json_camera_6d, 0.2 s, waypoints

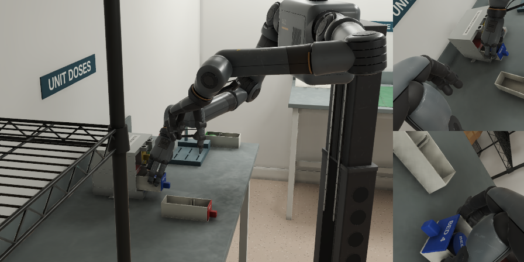R -132 156 1757, -30 88 36, -22 31 -93, 52, tips 17 11 124, 27 80 124, 6 80 125, -14 42 56. L -23 21 1404, 0 95 30, 73 21 -65, 72, tips 17 -2 124, 28 -91 125, 6 -91 124, -13 -40 66. Base. Camera 771, 0 -95 -31
{"right": {"position": [-0.132, 0.156, 1.757], "rotation": [0.930, 0.354, -0.101, -0.218, 0.307, -0.927], "gripper": 0.052, "thumb": [0.017, 0.011, 0.124], "index": [0.027, 0.080, 0.124], "middle": [0.006, 0.080, 0.125], "ring": [-0.014, 0.042, 0.056]}, "left": {"position": [-0.023, 0.021, 1.404], "rotation": [0.683, -0.217, 0.698, 0.730, 0.209, -0.650], "gripper": 0.072, "thumb": [0.017, -0.002, 0.124], "index": [0.028, -0.091, 0.125], "middle": [0.006, -0.091, 0.124], "ring": [-0.013, -0.040, 0.066]}, "base": [0.000, 0.000, 0.000]}

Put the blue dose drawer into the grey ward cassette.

{"right": {"position": [-0.138, 0.156, 1.759], "rotation": [0.909, 0.410, -0.078, -0.218, 0.306, -0.927], "gripper": 0.038, "thumb": [0.020, 0.037, 0.120], "index": [0.026, 0.067, 0.123], "middle": [0.006, 0.068, 0.122], "ring": [-0.013, 0.043, 0.056]}, "left": {"position": [-0.023, 0.021, 1.404], "rotation": [0.683, -0.217, 0.698, 0.730, 0.209, -0.650], "gripper": 0.072, "thumb": [0.017, -0.002, 0.124], "index": [0.028, -0.091, 0.125], "middle": [0.006, -0.091, 0.124], "ring": [-0.013, -0.040, 0.066]}, "base": [0.000, 0.000, 0.000]}
